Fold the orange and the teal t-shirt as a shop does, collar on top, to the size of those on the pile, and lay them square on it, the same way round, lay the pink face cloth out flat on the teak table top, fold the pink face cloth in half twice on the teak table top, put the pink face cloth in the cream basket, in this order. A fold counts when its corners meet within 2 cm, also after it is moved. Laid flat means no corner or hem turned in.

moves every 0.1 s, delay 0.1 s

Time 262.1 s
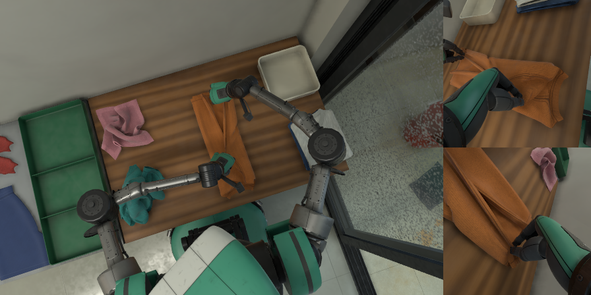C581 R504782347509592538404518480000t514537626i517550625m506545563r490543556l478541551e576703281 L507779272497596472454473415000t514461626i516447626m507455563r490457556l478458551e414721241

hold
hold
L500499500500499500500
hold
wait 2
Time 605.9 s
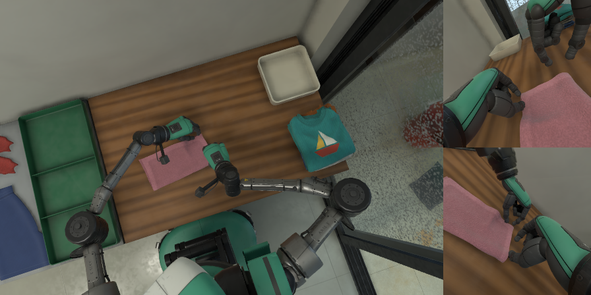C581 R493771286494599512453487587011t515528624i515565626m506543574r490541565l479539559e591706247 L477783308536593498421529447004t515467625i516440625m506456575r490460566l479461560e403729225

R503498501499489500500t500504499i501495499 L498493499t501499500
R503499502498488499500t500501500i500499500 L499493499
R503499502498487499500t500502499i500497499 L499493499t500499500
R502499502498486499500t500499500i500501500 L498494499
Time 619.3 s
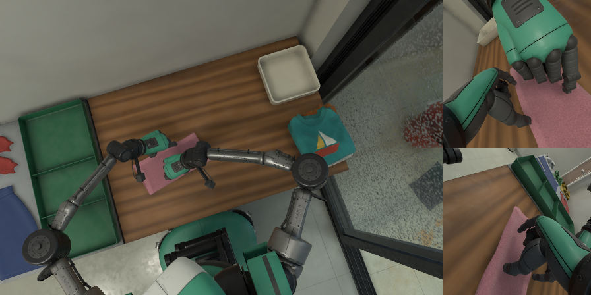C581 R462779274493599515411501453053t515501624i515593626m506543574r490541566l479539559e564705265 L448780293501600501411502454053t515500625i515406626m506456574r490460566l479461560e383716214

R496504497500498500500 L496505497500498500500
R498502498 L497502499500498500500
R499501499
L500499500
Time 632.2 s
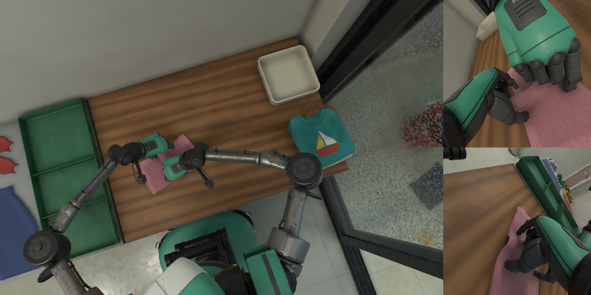C581 R460785273491599514413500451042t515508625i515586626m506543572r490540564l479539559e561710265 L447785293501600501413502451037t515490624i515418626m506456572r490459564l479461558e382718213

R500486500 L500487500
R500485500t500497500i500504500m500500502r500500502l500500501 L500485500m500500501
R500486500t500492500i500509500 L500486500t500505500i500494500m500500502r500500502l500500502
R500489500r500500501 L500489500t500510500i500488500
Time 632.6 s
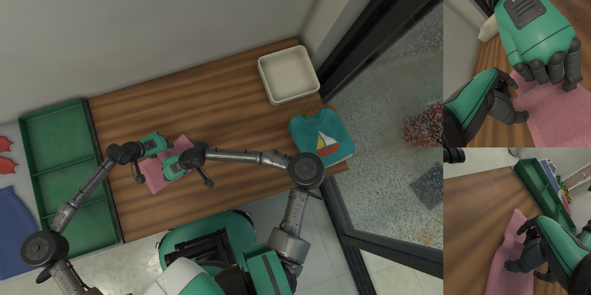C581 R460780273491599515413500451043t515507625i515586626m506543573r490540565l479539559e562707265 L447781293501600501413502451036t515489625i515419626m506457572r490459564l479461558e381716212

R500493500 L500493500t500511500i500488500
hold
hold
hold
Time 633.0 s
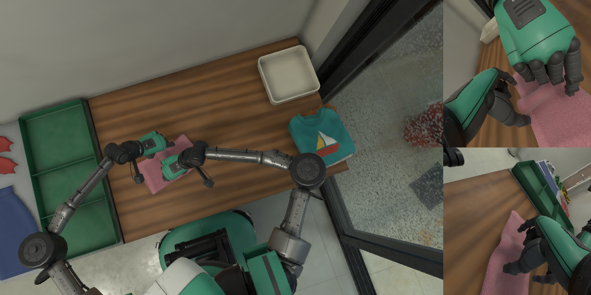C581 R460777273491599514413500451054t515500625i515594626m506543574r490540566l479539559e563706265 L447778293501600501413502451053t515500625i515407626m506457574r490459566l479461560e381715212

hold
R502497501t500504500i500496500 L498497499500500499500t500495500i500504500
R504495502t500510500i500490500 L496494498500500497500t500489500i500510500
R505492504499500499500t500510500i500490500 L494492496500500496500t500489500i500510500e493498494
R505492505498499499500t500510500i500490500 L493492496500499496500t500489500i500510500
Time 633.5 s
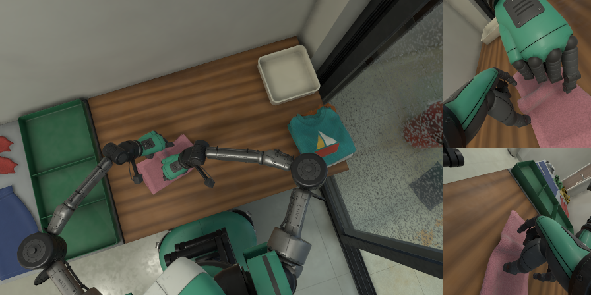C581 R461776273491599514413500451048t515504625i515590626m506543574r490540566l479539559e563706265 L446777292503600501413503451047t515496625i515411626m506457574r490459566l479461560e380715211

R505492507498499499500t500509500i500490500 L492492495500499495500t500490500i500510500
R506492509498499499500t500509500i500489500 L491493495499499494500t500490500i500511500
R506494511498499499500t500509500i500488500 L489495493499499494500t500491500i500512500
R505497513497499498500t500509500i500486500 L487497493500499494500t500491500i500513500
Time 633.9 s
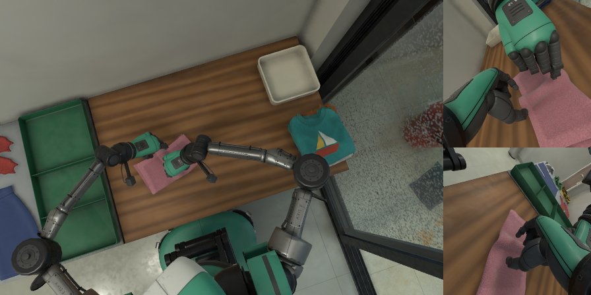C581 R463773276493599512414500450029t515516625i515576626m506543574r490540566l479539559e564706264 L443774291510600501414509450027t515483625i515424626m506457574r490459566l479461560e377715208

R504499519497499498500t500510500i500493500e494501502 L485499492499498493500t500490500i500512500
R502501525496499498500t500511499i500493499e489502504 L483501491499498492500t500489500i500507500
R501503531496499498500t500504499i501493498e484505505 L481503489499497491500t500497499i501506499r500500499l500500499
R499505534496499498500t500501500i500497500e478508507 L481505488499497491500t501493498i502509497m500500498r500500498l500500498
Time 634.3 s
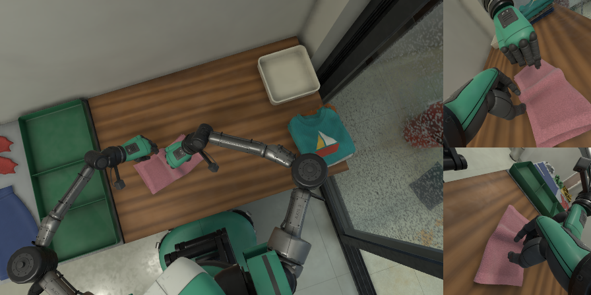C581 R465772283494600508414499448011t515527625i515564626m506543574r490540566l479539559e562706265 L438773287519598500416517448009t515471625i515438626m507457574r490459566l479461560e373718202

R497503534497499498500t500499500 L483505490499497491500t500499500i500501500m499500500r500501500l501500500
R497505530497499498500t501506499i501496499m500500499r500500499l500500499 L485506491499498492500t500495499i500503499r500501500l501500500
R497505523497499499500t500502500i500501500m500501500r499500500l501500500 L489506493499498493500t501492498i501506498m500500498r500500498l500500498
R497506516498499499500t500502499i500498499r499500500 L492505495499499496500t499500500i499497500m500500501r500500501l500500501
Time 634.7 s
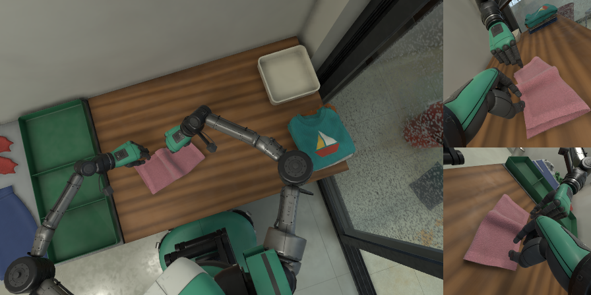C581 R464774296497600502415499447007t515530624i516560625m506543574r490540566l479539559e553710268 L431775283531595500421526445002t515467624i516443625m506457574r490460566l479461559e369722194

R497507510t500505498i501494498m500500498r500500499l500500499 L496506496t499503501r500500501l500500501
R497508507500500500500t500501500i500499500m500499500r501500500l500500501 L497507497500500499500i499493502m500500502
R498509505499500500500t500505499i500497499m500500499r500500499l500500499 L498508497t500502501
R498509504t501508498i501494498m500500497r500500497l501500497 L499507498
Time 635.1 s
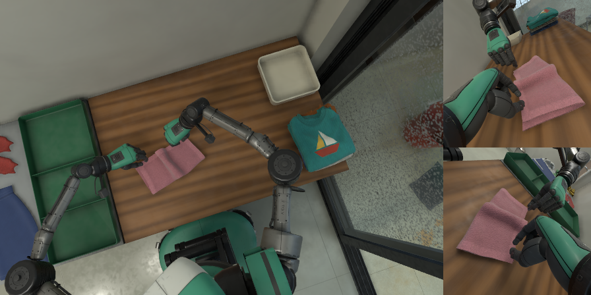C581 R463777301498600500416498447000t516535623i516556624m507543573r490540565l479539559e548712269 L429778282535594500423529444003t515466624i516441625m506456575r490460566l479461559e368725192

R499508503t499498501i499505501m500500501r500500501l500500501 L499506499
R500507502t499495502l500500502 L500505500
Rr500500502l500500502 L500503500
R500501500
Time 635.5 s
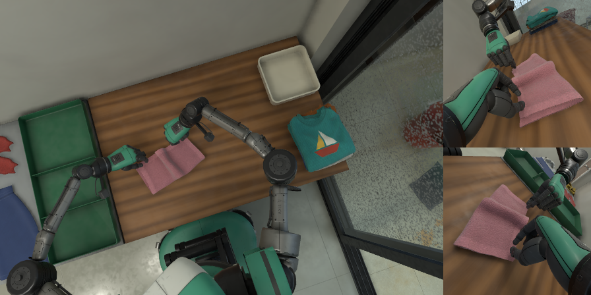C581 R463781303498600499416498446001t515535624i516559625m507543573r490540565l479539559e545715269 L428781281535593500423529444004t515467624i516440625m506456575r490460566l479461559e369726191

L500500499
hold
hold
R500502499 L500502500
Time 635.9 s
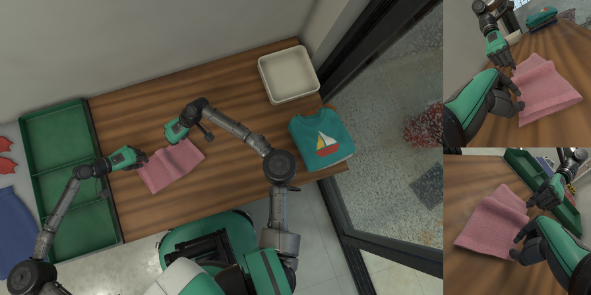C581 R463781303498600499416498446005t515533624i515561625m507543574r490540566l479539560e545715269 L429781281535593500423529444004t515467624i516440625m506456575r490460566l479461559e369726191

R500505500 L500504500
R500507500 L500506499
R499508500 L499507499
R499507499e497500500 L499506499
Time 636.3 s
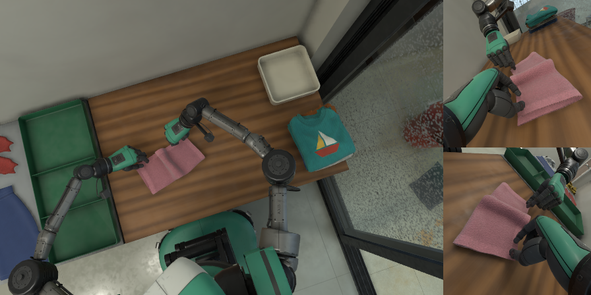C581 R463783303498600499416498447005t515533624i515561625m507543574r490540566l479539560e545716269 L429783281536593500423529443004t515467624i516440625m506456575r490460566l479461559e369727191

R499506500 L499505499
hold
hold
R500501500
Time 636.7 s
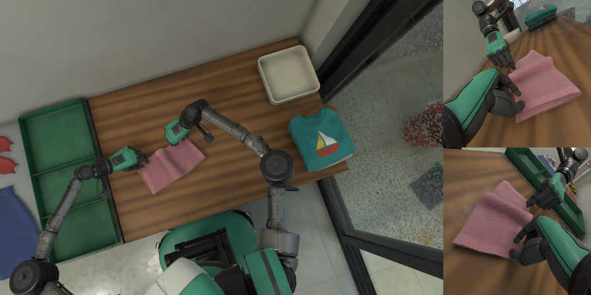C581 R462785303498600499416498446005t515533624i515561625m507543574r490540566l479539560e543716269 L428785280535593500423529444003t515466624i516440625m506456575r490460566l479461559e369728191

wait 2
R501500500t501499500i500501501
R502501501
R504501502 L499500499t500502500
R505501502 L498500499
R506501502500501500500 L498500499
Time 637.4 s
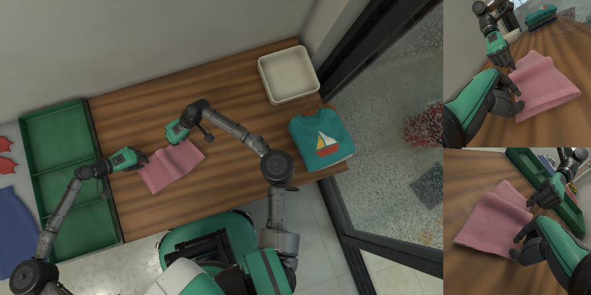C581 R463785303498600499416498446005t515533624i515562626m507543574r490540566l479539560e544716269 L428785280535594500423529444003t515466624i516440625m506456575r490460566l479461559e369728191

R506501503 L498500499
R506501504t500498501 L498500499
R507501504500501500500i500499499 L497500499
R507501503 L497500499t499502501
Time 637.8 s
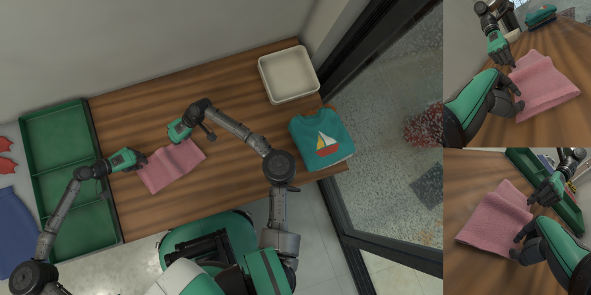C581 R465785304498600499415498447005t516533624i515562626m507543574r490540566l479539560e545716268 L427785280535594500423529444003t515466624i516440625m506456575r490460566l479461559e369728190

R507501503 L497500498
R507501503500501499500 L498500498
R507501504t499498501 L498501498
R507501504 L498501499
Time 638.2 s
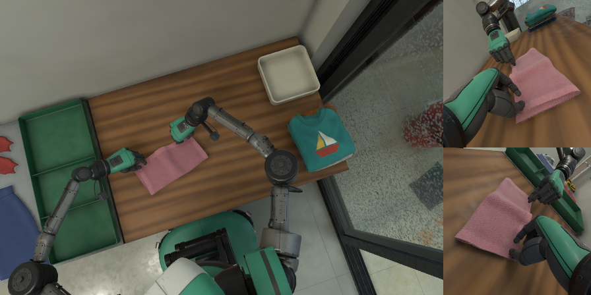C581 R467785305498600499415498448004t515533624i516561625m507543574r490540566l479539560e547716268 L426785279535594500423529443003t515466624i516440625m506456575r490460566l479461559e368728190

R507501504t499497500 L498500499t500503501
R506501503500501500500 L498500499
R505501503 L498500499e498496500
R505501502
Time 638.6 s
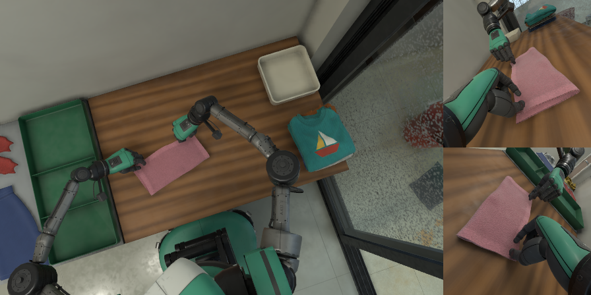C581 R470785307498600499414498449005t515533624i515562625m507543574r490540566l479539560e548716268 L425785279535593500423529444003t515466625i516440625m506456575r490460566l479461559e368728189

R504500502
R503500502 L499500500
Ri500498500 Lt499504500
Rt501503499i501496499
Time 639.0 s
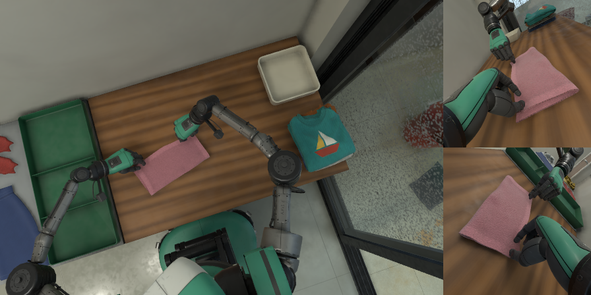C581 R471785307498600499414498449006t514532624i515563625m507543574r490540566l479539560e549717268 L425785279535593500423529444003t515466625i516440625m506456575r490460566l479461559e368727189

Rt501509497i501490497m500500497r500500498l500501498
Rt502513497i502487496r500500497l501500497 Lt499504501
Rt501511497i502489496m500500497r500500497l501500497 Lt499504501
Rm500500497r500500497l501501497
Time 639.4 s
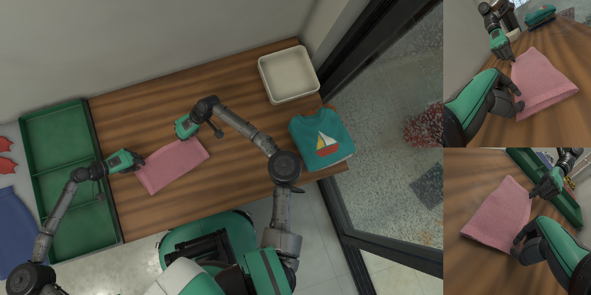C581 R471785308498600499414498449000t515539622i516555623m507543572r490540564l479539558e549717268 L425785279535593500423529444003t515467624i516440625m506456575r490460566l479461559e368727189

Rt500502500i500499500m500500497r500500497l501500498
Rt500499500i500501501m500500497r500500497l500500498
Rt500497501i499503501m500500497r500500497l500500498
Ri499503501r500501498 L499500499
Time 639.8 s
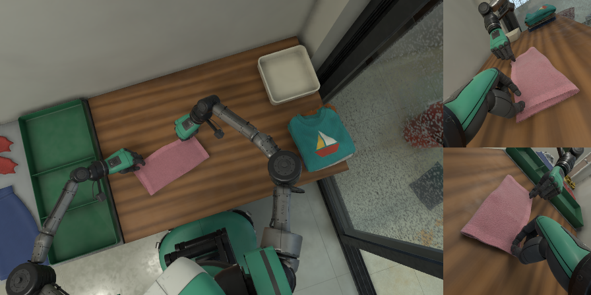C581 R471785308499600499414498449000t516541622i517553623m507544569r490540561l479539555e549717268 L425785279535594500423529444004t515467624i516440625m506456575r490460566l479461559e368727189

Rt500497501i499503501r500502500l500501500 L497500498
Ri500503501m500500501r500501502l500500501 L496500497
Rt500497501i500503501m500500503l500500502 L496501497
Rr500500503l500499502 L495501496
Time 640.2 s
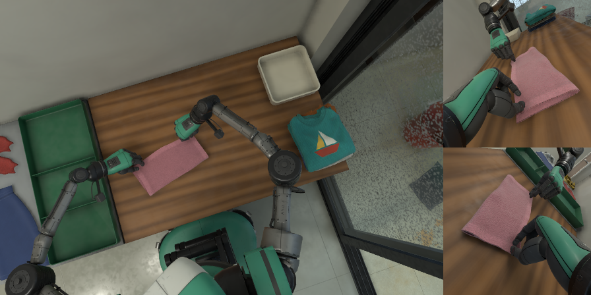C581 R471785308498600499414498449000t515538623i516555624m507544567r490541560l479540554e549717268 L424785278535594500423529443004t515467624i516440625m506456575r490460566l479461559e367726188

Ri499503501m500500503l500500502 L495500496t500502501
Rr500499502l500500502 L495500497
Rm499500502 L495500497
Rt500499500r499500501 L496501498
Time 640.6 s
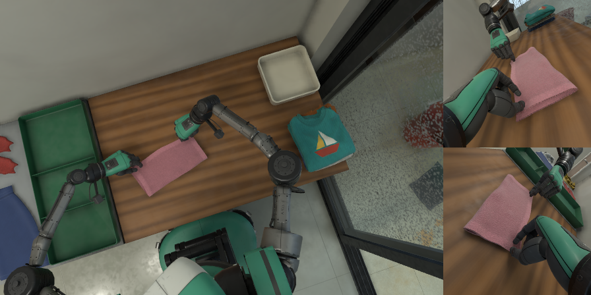C581 R471785307498600499414498449000t515536624i516558625m507544571r491541563l478540557e549717268 L422785277535593500423529444003t515466625i516440625m506456575r490460566l479461559e367726187

Rl501500501 L497500498
Rm500500501r500500501
hold
Lt499504500
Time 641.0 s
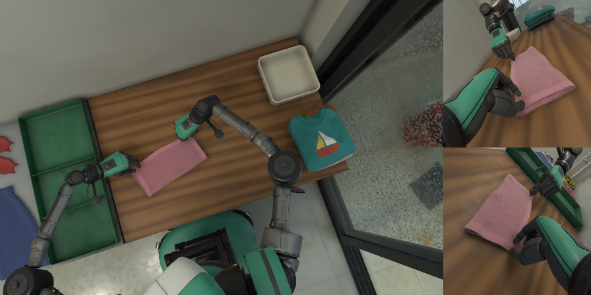C581 R471785307498600499414498449001t515536624i516559625m506543572r490541564l479540558e549717268 L421785276535593500423529444003t515466625i516440625m506456575r490460566l479461559e366726186

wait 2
L500498500
L500496500
L500492500t499503501
L500490500
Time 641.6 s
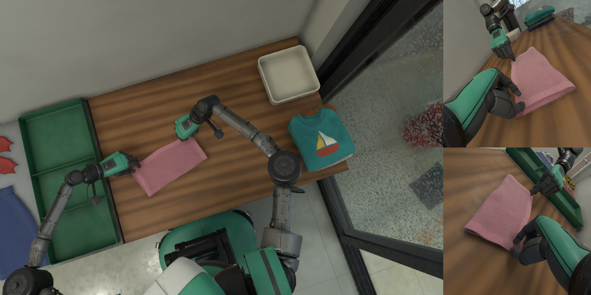C581 R471785307498600499414498449001t515536624i516559625m506543572r490540564l479540558e549717268 L421784276535594500423529443006t515469624i516440625m506456575r490460566l479461559e366726186

R500498500 L500488500t500499500
R500494500 L500487500t501497499
R500489500 L500488500
R500485500e503490500 L500491500
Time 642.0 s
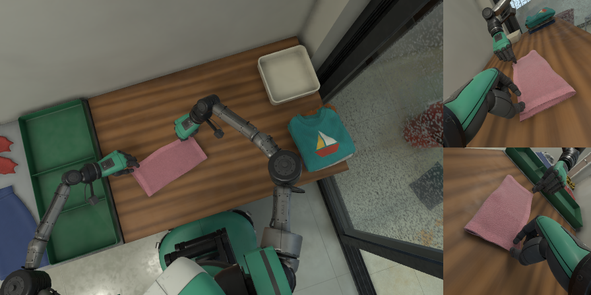C581 R471784308499600499414498449001t515535624i516559625m506543572r490540564l479540558e549716268 L421779276535594500423529444005t515468624i516440625m506456575r490460566l479461559e366725185

R500489499t500497501i500503501m500500502r500500502l500500501 L501495500t500499500
R500495499
hold
Rl500499501 L500500500
hold
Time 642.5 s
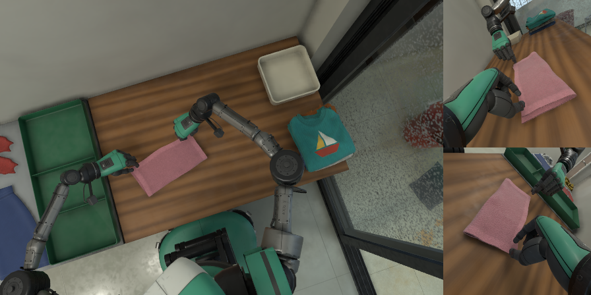C581 R471780307498600499414498449005t515533624i516562626m506543574r490540566l479540559e550714268 L421777276535594500423529444003t515467624i516440625m506456575r490460566l479461559e365724185

R500498498t500496500i499503500 L501499500500500501500t500506500i499494500
R500497494501500501500t500490500i499509500 L503499502500500502500t500511500i499489500
R500495490t500485500i499514500 L505498504500501504500t500516500i499484500
R500494487502500501500t500483500i500517500 L507498505500501505500t500517500i500483500
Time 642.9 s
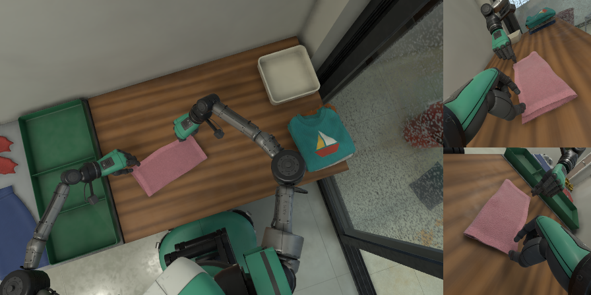C581 R471780306498600500414498449014t515527625i515567626m506544574r490540566l479539560e551713268 L421777277534594500422528444015t515474624i515432625m506456575r490460566l479461559e365723186

R500492485t500482500i500518500 L509498506500501505500t500518500i500482500
R498492483502499500500t500485500i500515500 L510498507500501506500t500515500i500486500
R497493481502499501500i500509499 L511498508501501507500t500509500
R496494480503499501500 L512498508501501507500e504491514
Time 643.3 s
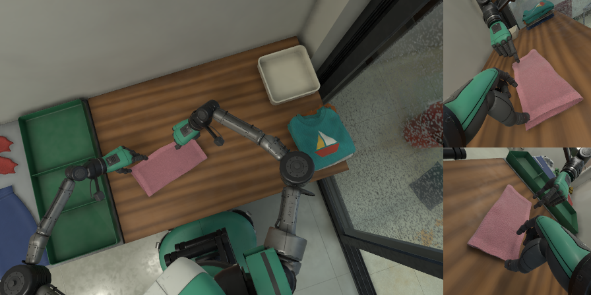C581 R470777300497600503414499449045t515506625i515588626m506544574r490540566l479539560e556712267 L424777279526597499419521445046t515495624i515412626m506456575r490460566l479461559e367722190

R496496478503499501500e511492497 L514499509500501507500
R494497477503499501500e508492498 L515499510500500507500
R492498476502499501500e506494498 L516499511501500507500
R490500474502498501500e503497499 L517500510501500506500
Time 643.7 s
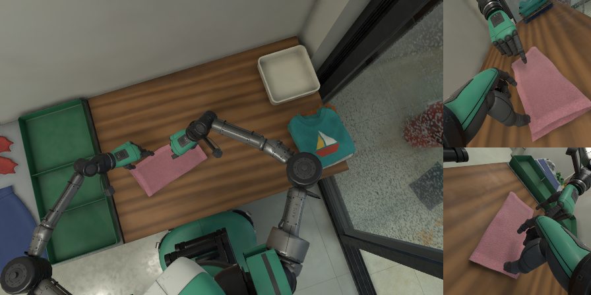C581 R468776291496600507415500448049t515503625i515590625m506544574r490540566l479539560e560709266 L430777283517599499417514445048t515497624i515410626m506456575r490460566l479461559e369719196

R488499475503498502500 L518500511501500506500
R488500476503498502500 L517501510501499506500
R489500478503499501500 L515501510501499506500
R489500482502499501500 L513501508501500505500
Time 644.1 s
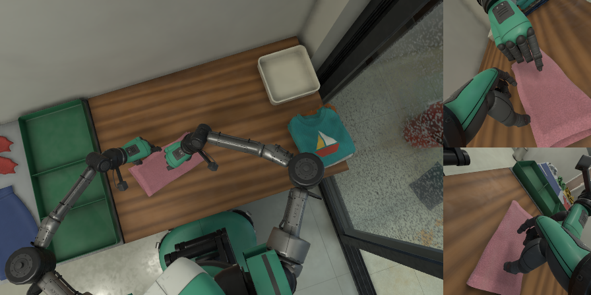C581 R464776282494599510416500445049t515503625i515590625m506544574r490540566l479539560e561707265 L436777288508600501417507445048t515497624i515410626m506456575r490460566l479461559e373716202

R490500485502499501500 L511501507500500503500
R491501488 L508502505500500502500
R493502490501500501500 L506502505500500502500
R494503492501500501500 L505502504
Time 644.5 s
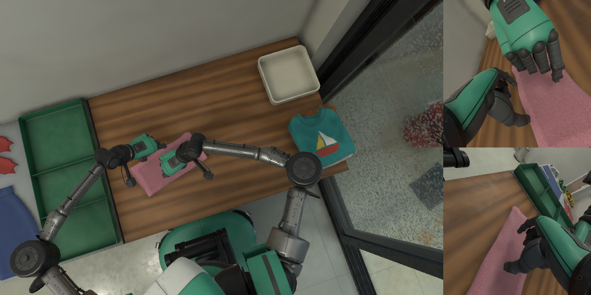C581 R460776276493599513417501445049t515503625i515590625m506544574r490540566l479539560e560707266 L440778290504600501417503445048t515497624i515410626m506456575r490460566l479461559e376715207

R495503493501500501500 L505501503500500501500
R495503495501500501500e496497501 L503501502500500501500
R497502496 L502501501
hold
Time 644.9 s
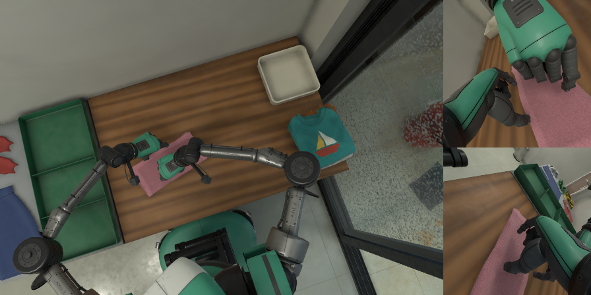C581 R458777274492599514417501445049t515503625i515590625m506544574r490540566l479539560e559707266 L442778292502600501416502445048t515497624i515410626m506456575r490460566l479461559e378715209

R500500499
R500500500
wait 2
R500501499 L500501500
R499503498 L499504499500500501500
R499506497 L499506498
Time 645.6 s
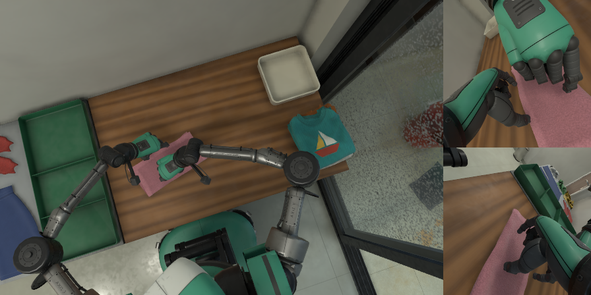C581 R457778273491599514417501445049t515503625i515590625m506544574r490540566l479539560e558706266 L442779292502600501416502445048t515497624i515410626m506456575r490460566l479461559e378715209

R499507497 L499507498
R499508498 L499508498
R499508498501499500500 L499509499500499501500
R499508499 L499508499
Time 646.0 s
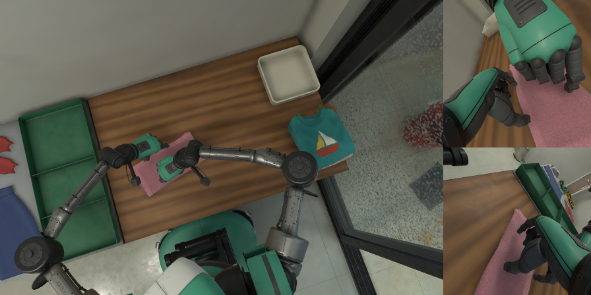C581 R457780272491599514417501445049t515503625i515590625m506544574r490540566l479539560e558708267 L441781291501600501416501445048t515497624i515410626m506456575r490460566l479461559e378717209

R500507499 L500507500
R500507499 L500506500
R500506500 L500505500
R500505500 L500503499
